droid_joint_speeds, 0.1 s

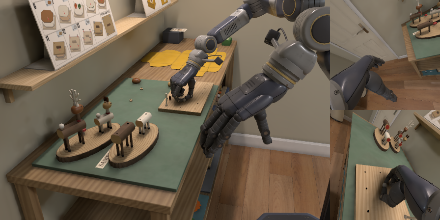R joints 70 81 -116 99 86 -25 -14, 473 -228 27, 6 6 -100, 76 65 8, 4, tips 17 33 107, 18 60 109, 6 44 74, -10 40 66, -21 39 60. L joints 85 57 -47 123 60 -106 19, 374 380 234, 0 0 -100, -99 -17 0, 96, tips 15 12 123, 21 -106 124, 4 -106 125, -13 -107 122, -28 -104 102. Torso joints 561. Base. Camera 475 897 565, 5 -89 -45, -100 -4 -3

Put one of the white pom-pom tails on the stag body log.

[0.00, 0.00, 0.00, 0.00, 0.00, 0.00, 0.00, 0.96, -0.001, 0.000, -0.012, 0.002, -0.017, -0.004, 0.001, -0.002, -0.014, 0.000, 0.000, -0.014, -0.002, -0.002, -0.019, 0.00, 0.00, 0.00, 0.00, 0.00, 0.00, 0.00, 0.00, 0.000, 0.000, 0.000, 0.000, 0.000, 0.000, 0.000, 0.000, 0.000, 0.000, 0.000, 0.000, 0.000, 0.000, 0.000, 0.000, 0.000, 0.000, 0.00]
